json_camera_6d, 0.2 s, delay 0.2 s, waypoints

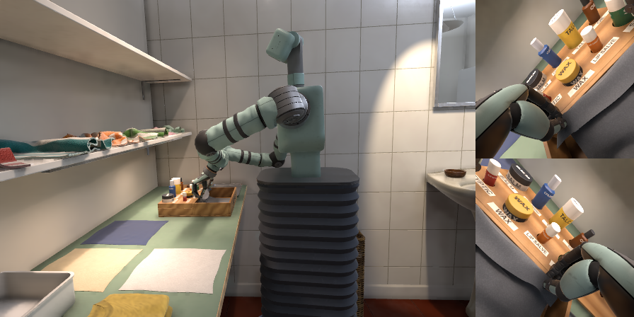R -159 150 1550, 4 99 14, -100 3 9, 0, tips 14 35 103, 17 47 105, 4 47 104. L -174 176 1367, 4 99 13, 99 -3 -10, 0, tips 16 -37 103, 17 -46 105, 4 -43 103. Base. Camera 438, -4 -99 -14
{"right": {"position": [-0.159, 0.150, 1.550], "rotation": [-0.088, 0.139, -0.986, -0.995, 0.028, 0.093], "gripper": 0.000, "thumb": [0.014, 0.035, 0.103], "index": [0.017, 0.047, 0.105], "middle": [0.004, 0.047, 0.104]}, "left": {"position": [-0.174, 0.176, 1.367], "rotation": [0.093, -0.136, 0.986, 0.995, -0.025, -0.097], "gripper": 0.000, "thumb": [0.016, -0.037, 0.103], "index": [0.017, -0.046, 0.105], "middle": [0.004, -0.043, 0.103]}, "base": [0.000, 0.000, 0.000]}

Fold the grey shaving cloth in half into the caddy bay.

{"right": {"position": [-0.150, 0.154, 1.551], "rotation": [-0.088, 0.138, -0.986, -0.995, 0.041, 0.095], "gripper": 0.000, "thumb": [0.017, 0.061, 0.088], "index": [0.016, 0.027, 0.095], "middle": [0.004, 0.038, 0.100]}, "left": {"position": [-0.166, 0.180, 1.369], "rotation": [0.094, -0.135, 0.986, 0.994, -0.038, -0.100], "gripper": 0.000, "thumb": [0.017, -0.062, 0.087], "index": [0.016, -0.026, 0.095], "middle": [0.004, -0.037, 0.100]}, "base": [0.000, 0.000, 0.000]}
